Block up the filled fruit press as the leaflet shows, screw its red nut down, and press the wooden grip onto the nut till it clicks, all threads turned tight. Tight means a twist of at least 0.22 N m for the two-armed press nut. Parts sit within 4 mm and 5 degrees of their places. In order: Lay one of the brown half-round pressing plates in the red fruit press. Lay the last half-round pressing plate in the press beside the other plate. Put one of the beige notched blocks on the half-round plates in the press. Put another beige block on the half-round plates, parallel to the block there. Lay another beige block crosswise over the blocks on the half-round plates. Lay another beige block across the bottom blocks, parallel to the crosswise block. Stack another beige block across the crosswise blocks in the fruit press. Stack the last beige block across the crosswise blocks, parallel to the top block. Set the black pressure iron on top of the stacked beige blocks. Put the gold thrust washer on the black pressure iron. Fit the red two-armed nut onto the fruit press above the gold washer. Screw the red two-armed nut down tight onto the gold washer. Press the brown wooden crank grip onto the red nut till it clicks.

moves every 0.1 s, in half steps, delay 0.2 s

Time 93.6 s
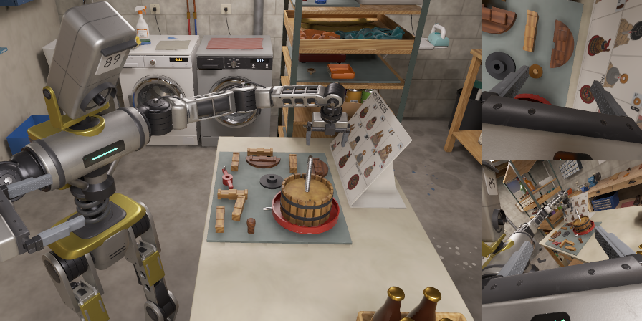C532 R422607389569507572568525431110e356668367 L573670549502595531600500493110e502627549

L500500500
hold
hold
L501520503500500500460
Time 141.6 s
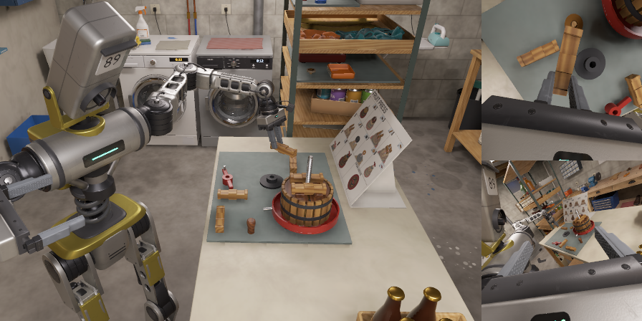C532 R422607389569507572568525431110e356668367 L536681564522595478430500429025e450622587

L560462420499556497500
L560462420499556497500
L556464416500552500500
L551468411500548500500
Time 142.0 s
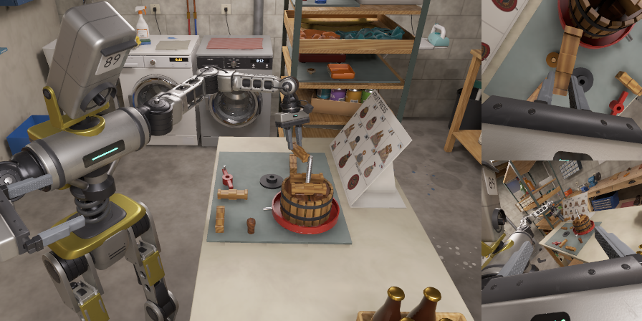C532 R422607389569507572568525431110e356668367 L549673546511595470406500465025e470624580

L540474406501540498500
L528482400501528498500
L514492400500516500500
L504500404
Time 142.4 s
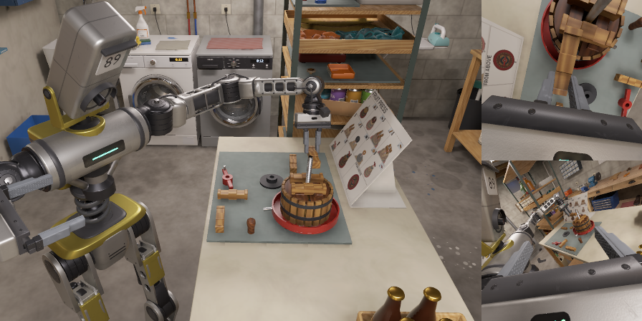C532 R422607389569507572568525431110e356668367 L559666525501595468400500499025e489626567

L495510422
L490518446
L491518472
L496508489
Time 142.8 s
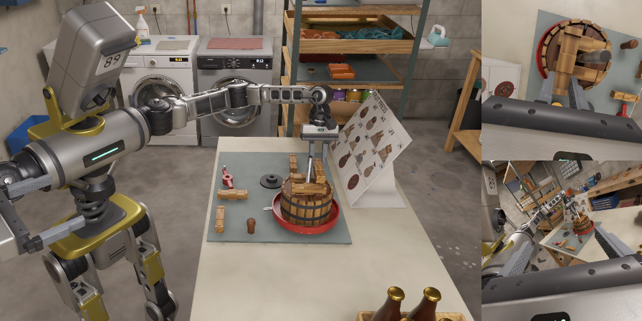C532 R422607389569507572568525431110e356668367 L559668505499595469400500503025e497628557

L499502497
hold
hold
L500504500
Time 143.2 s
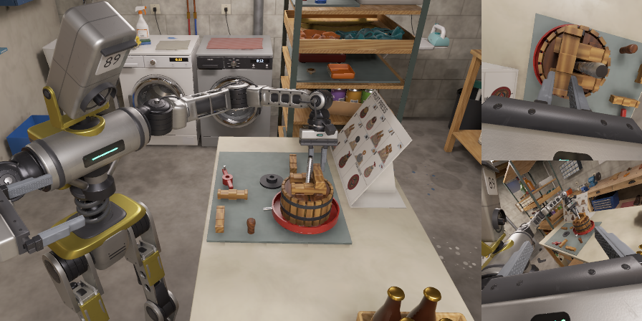C532 R422607389569507572568525431110e356668367 L558669504499595468400500503025e497628557

L500508500
L499508502
L499508502
L500508500
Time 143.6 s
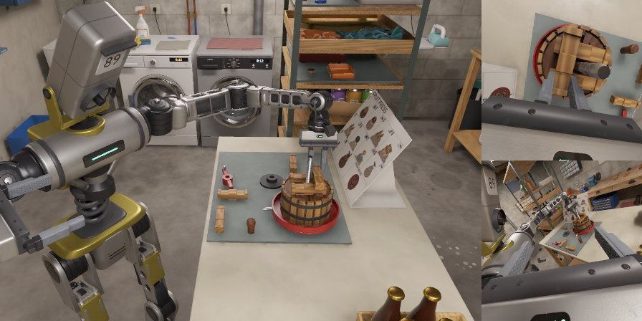C532 R422607389569507572568525431110e356668367 L558670504499595468400500503025e497628557

L500508500
L500506500
hold
hold
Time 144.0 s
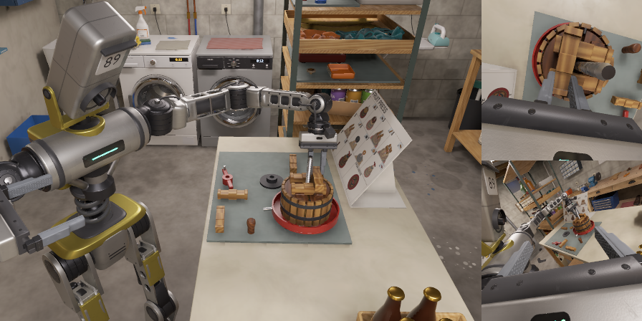C532 R422607389569507572568525431110e356668367 L558672504499595468400500503025e497629558

L500502500500500500512
hold
hold
hold
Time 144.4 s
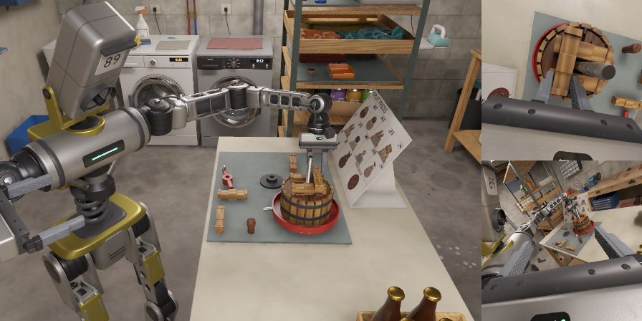C532 R421607389569507572568525431110e356668367 L558672504499595468400500503037e497629558

L499486502
L500460504
L500444524500514500500
L497446552502540501500
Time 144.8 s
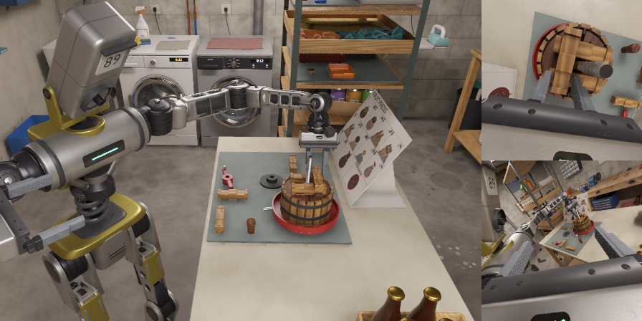C532 R422607389569507572568525431110e356668367 L558670504499595468400500503037e497629558

L485462555503560499500
L465480527503568499500
Re500502500 L447494499503572499500e496492505
L437502479502572501500
